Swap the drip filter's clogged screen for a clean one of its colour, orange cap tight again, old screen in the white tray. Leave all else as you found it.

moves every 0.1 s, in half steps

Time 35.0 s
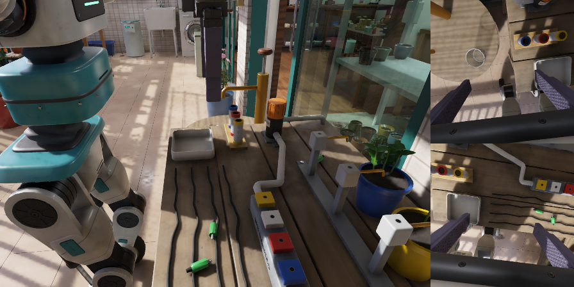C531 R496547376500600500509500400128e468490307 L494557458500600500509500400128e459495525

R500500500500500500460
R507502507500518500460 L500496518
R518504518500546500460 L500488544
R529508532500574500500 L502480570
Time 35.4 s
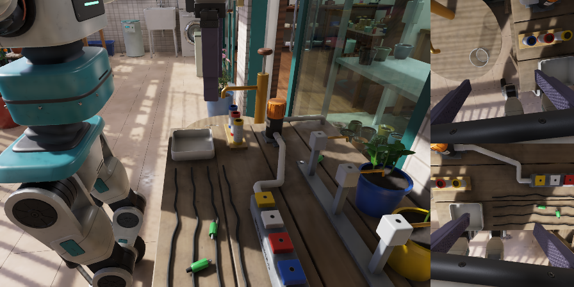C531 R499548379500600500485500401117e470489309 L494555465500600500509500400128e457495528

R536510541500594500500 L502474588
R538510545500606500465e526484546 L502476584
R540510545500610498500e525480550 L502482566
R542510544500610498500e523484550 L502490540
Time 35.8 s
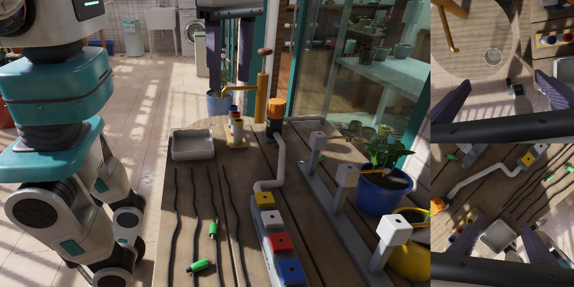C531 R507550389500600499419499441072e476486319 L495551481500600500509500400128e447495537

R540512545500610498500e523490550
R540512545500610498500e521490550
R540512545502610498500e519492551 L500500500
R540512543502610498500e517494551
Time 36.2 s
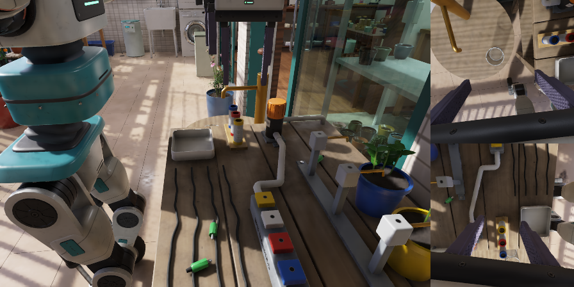C531 R516553398500600500402500520072e480484331 L495551482500600500509500400128e446495538

R538514543502610498500e515494553 L500500500
R538514543500610498500
R538514543500610498500
R538514543502610500500
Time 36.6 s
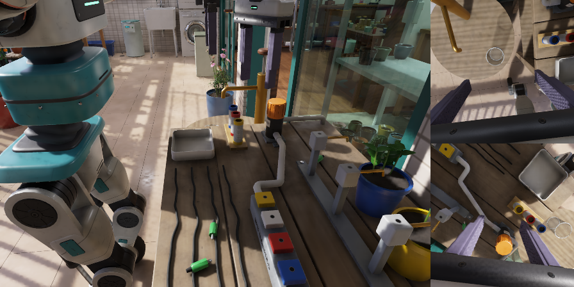C531 R524556408499600500449500586072e484484344 L495551482500600500509500400128e446495538

R538516539502610498500
R536518539500610498500
R534518539500610498500
R533518537500610498500
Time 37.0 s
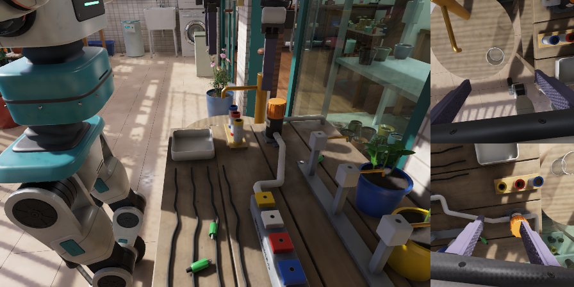C531 R532559416500600500529500596072e485486356 L495551482500600500509500400128e446495538

R533520535500610500500
R531524533500610500500
R529526532500610498500
R527528530500610498500
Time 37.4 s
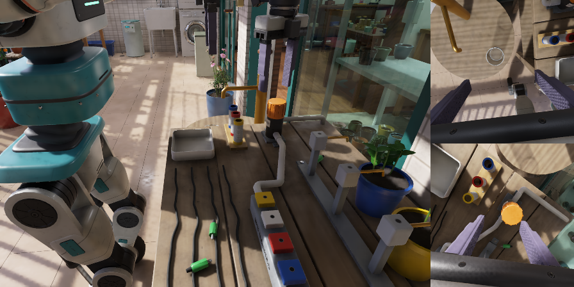C531 R539565423500600500591500542072e485491370 L495551482500600500509500400128e446495538

R522532526500608498500
R516532517500592498500
R509528509500568498500
R504518504500542500500
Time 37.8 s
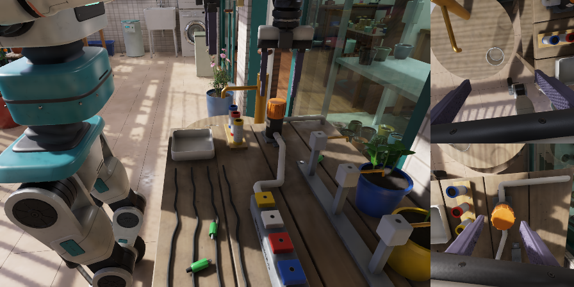C531 R541571427500600500598500482072e485496378 L495550482500600500509500400128e446495538

R502508502
hold
hold
R500518500500514500500
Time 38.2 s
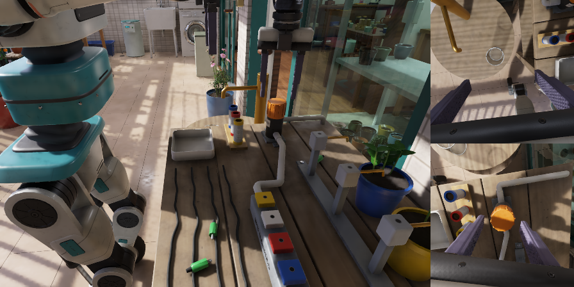C531 R542572427500600500597500477072e485498379 L495550482500600500509500400128e446495538

R500536500500528500500
R500548500500534500500
R502548498500534498500
R502542498500530500500
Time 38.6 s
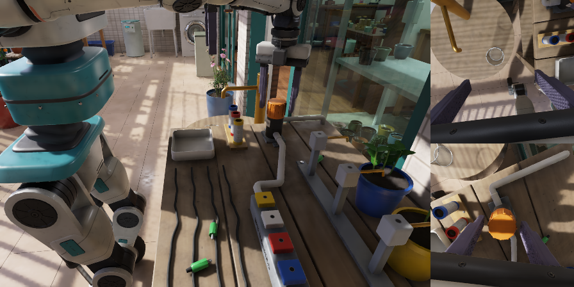C531 R542582427500600500589500454072e485502379 L495551482500600500509500400128e446495538

R502532500500524500466
R500520500500514500500
hold
R500500500
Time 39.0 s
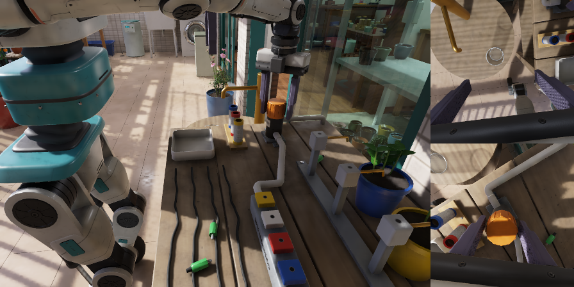C531 R542586426500600500584500446054e485505380 L495551482500600500509500400128e446495538

hold
hold
hold
hold
R502498500500452498500
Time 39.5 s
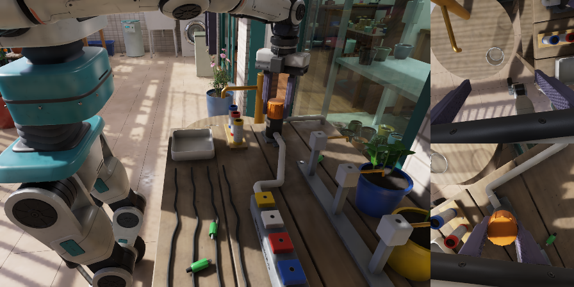C531 R542586427499600500586500450049e485505380 L495550482500600500509500400128e446495538

R500498500500402498500
R500498502500382500500e498498500
R500498502500380500500
R498498502500380500500
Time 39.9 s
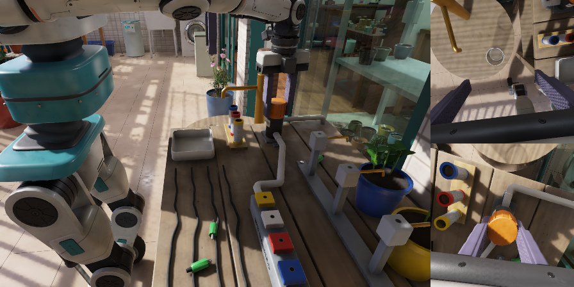C531 R542585427500600500594500534049e485505380 L495550482500600500509500400128e446494538

R498498502500382500500
R496498500500382500500
R496498500500382500500
R496498500500382500500
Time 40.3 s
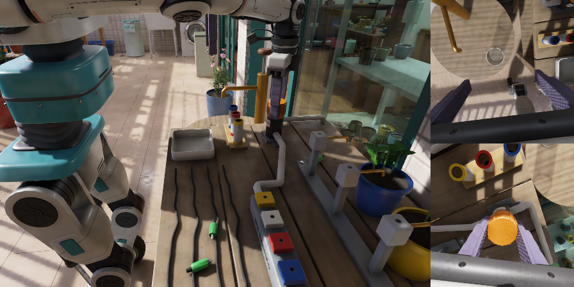C531 R542585427500600500534500594049e485506379 L495551482500600500509500400128e446495538

R494498501500382502500
R494498499500382502500
R494498499500382502500
R494498497500382502500
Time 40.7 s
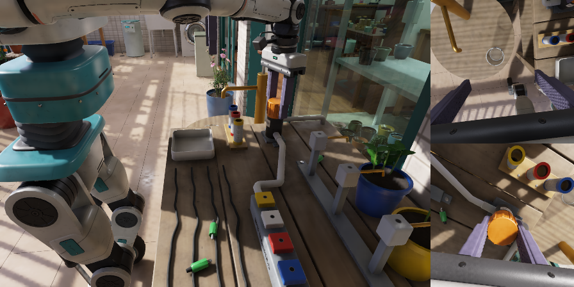C531 R542585427501600500448500586049e485507379 L495551482500600500509500400128e446495538

R494498497500382502500
R493498495500382502500
R495498494498382502500
R495498494498382502500
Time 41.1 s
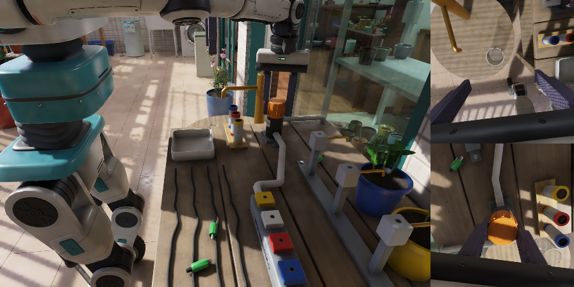C531 R542585428500600500401500514049e485507379 L495551482500600500509500400128e446495538

R497498492498382502500
R497498492498382500500
R499498492498384500500
R499498492498384500500
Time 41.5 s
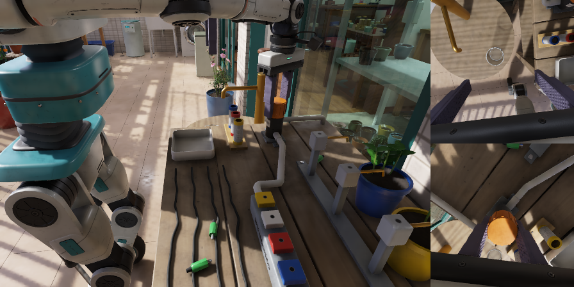C531 R542585428500600501426501432049e486508378 L495551482500600500509500400128e446495538

R501498494498382500500
R501498494498382500500
R501498494498382500500
R502498496498382500500
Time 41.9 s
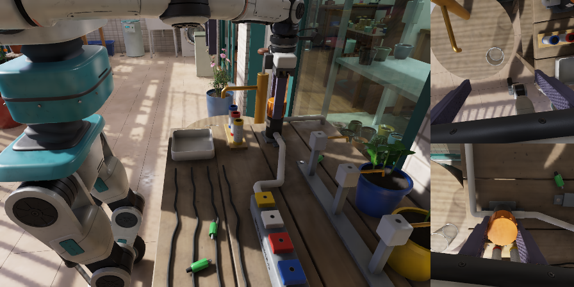C531 R541585427500600500506501400049e486509377 L495551482500600500509500400128e446495538

R502498496500392498513
R502498498500432498500
R502498498498476500500
hold
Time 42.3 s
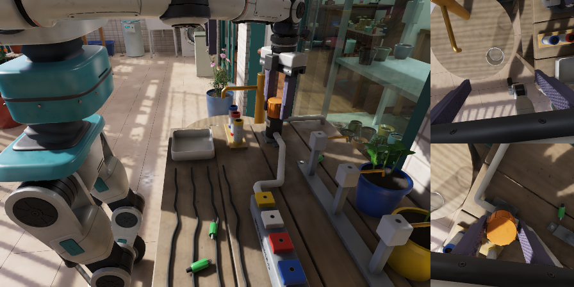C531 R542585427500600500546500411062e486509377 L495550482500600500509500400128e446495538

R500500500500508500500
R500502500500550500500
R500500500500594500500
R500500502500614498500
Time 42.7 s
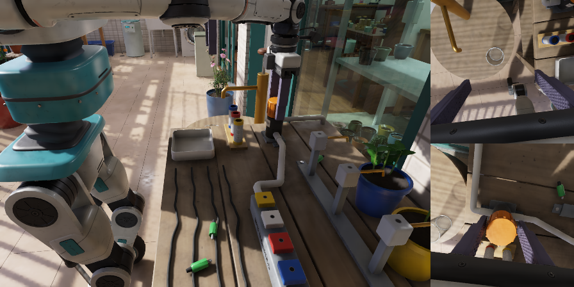C531 R542585427500600500501500400062e486509378 L495551482500600500509500400128e446495538

R500500500500618498500
R500500498500620500500e500492502 Le500500498
R500500500500620500500
R500498502500620500500
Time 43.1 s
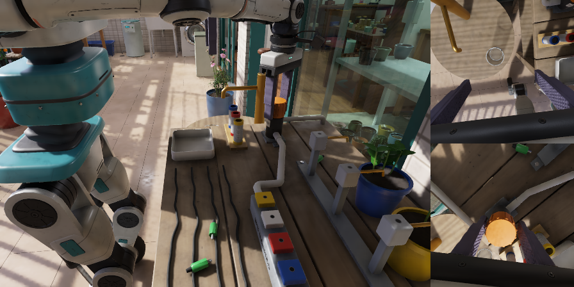C531 R542585427500600499422500437062e486508378 L495551482500600500509500400128e446495538

R500498502502620500500
R500502500502618500500
R500502498500618500500
R500500500500620500500
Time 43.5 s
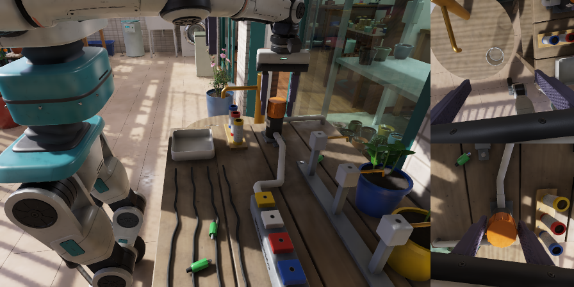C531 R542585427500600500402500522062e486507378 L495550482500600500509500400128e446495538

R500498500500620500500
R500500500500618500500
R500500500500618500500
R500500500500618500500
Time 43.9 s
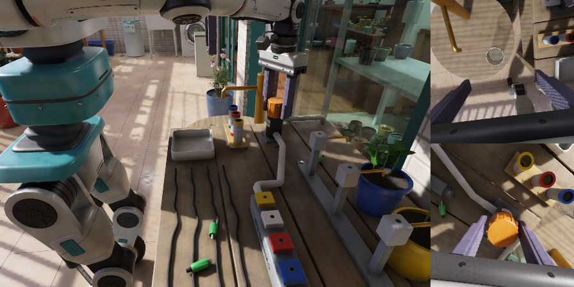C531 R542585427500600500456500590062e486507378 L495551482500600500509500400128e446495538

R500500500500618500500
R500500500500620500500e498490504
R500500500500620500500
R500500500500618500500
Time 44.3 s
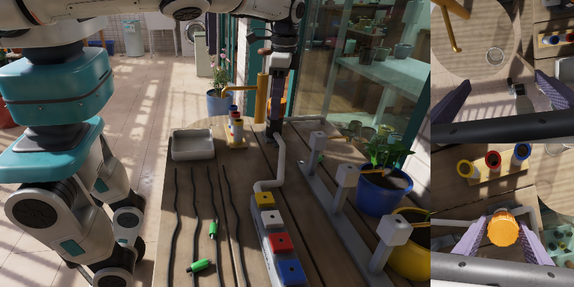C531 R542585427500600500543500590062e485505378 L495551482500600500509500400128e446495538

R500500500500610500476
R500500500500570500500
hold
R500500500498504500500
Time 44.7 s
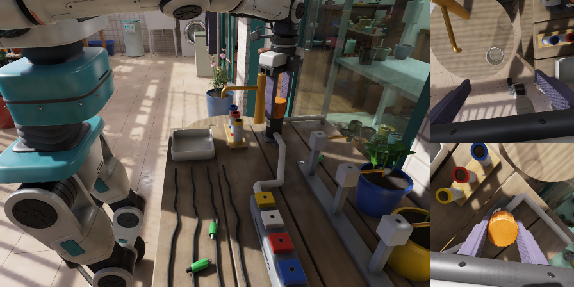C531 R542585427500600500576500565049e485505378 L495551482500600500509500400128e446495538

hold
hold
hold
hold
R500500498498450500500
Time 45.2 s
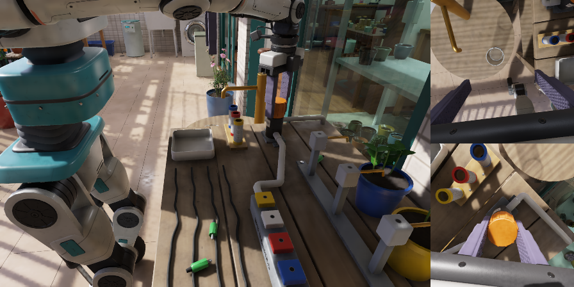C531 R542585427500600500573500568049e485505379 L495551482500600500509500400128e446495538

R500498498498400500500
R500498498498382500500
R500498498498382500500
R500498498498380500500
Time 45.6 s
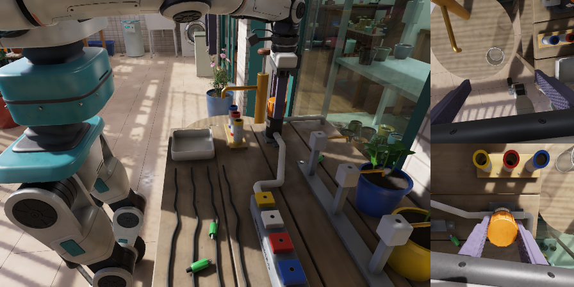C531 R542585427500600500494500600049e485506379 L495551482500600500509500400128e446495538

R500498498500380500500
R500498498500380500500
R500498498498380500500
R500498498500382500500
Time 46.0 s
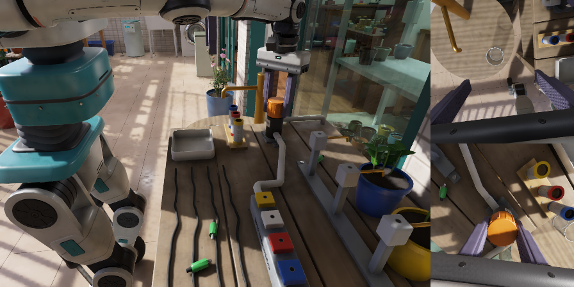C531 R542585427500600500418500557049e485507379 L495551482500600500509500400128e446495538

R500498498500382500500
R500498498500380500500
R500498498500380500500
R500498498500382500500
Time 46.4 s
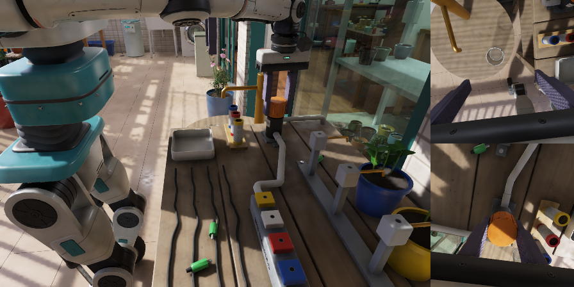C531 R542584427500600500404500472049e485508379 L495551482500600500509500400128e446495538

R500498498500382500500
R500498498500380500500
R500498498500380500500
R500498498500382500500
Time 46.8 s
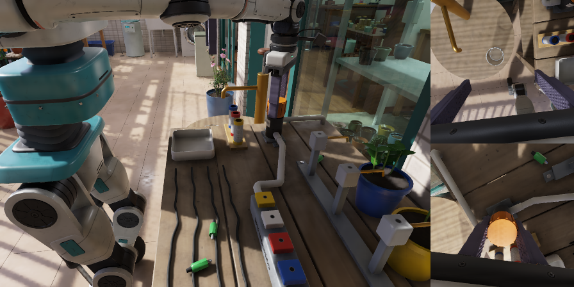C531 R542584427500600500462500408049e485508378 L495551482500600500509500400128e446495538

R500498498500382500500
R500498498500380500500
R500498498500388500513
R500500500500430500500
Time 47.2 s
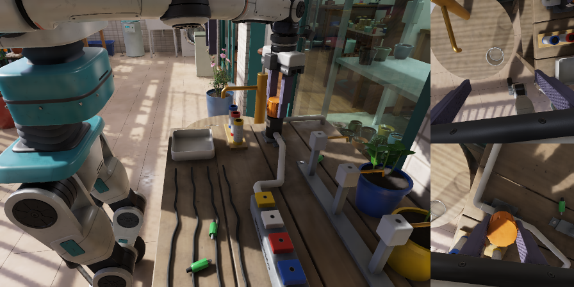C531 R542584427500600500542500409049e486509378 L495551482500600500509500400128e446495538

hold
hold
R500500500500500500500
hold
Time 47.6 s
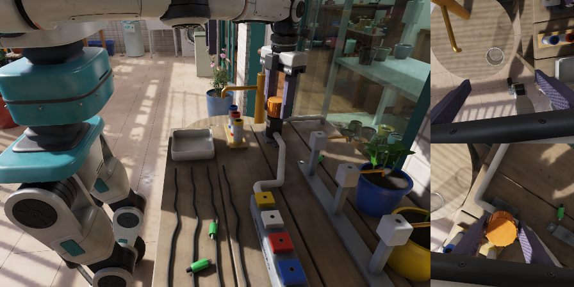C531 R542584427500600500546500411062e486509378 L495551482500600500509500400128e446495538

R500500500500508500500
R500500500500550500500e500492502
R500500502500594500500
R498498502500614500500
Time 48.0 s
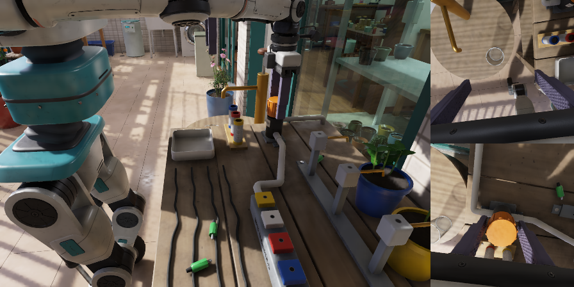C531 R542584427500600500500500400062e485508378 L495550482500600500509500400128e446494538

R498500500500618500500
R500500498500620500500
R500500500502620500500
R500500502500620500500
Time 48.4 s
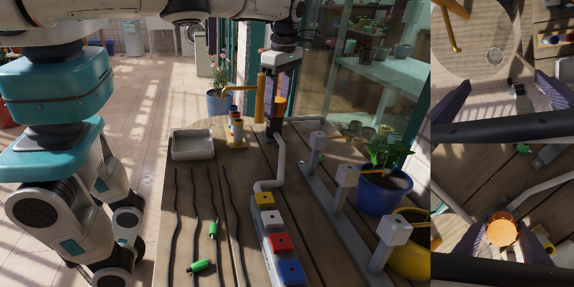C531 R542584427500600500422500437062e486508378 L495551482500600500509500400128e446494538

R500500500500618500500
R500500500500618500500
R502498498500620498500
R500500500500620500500
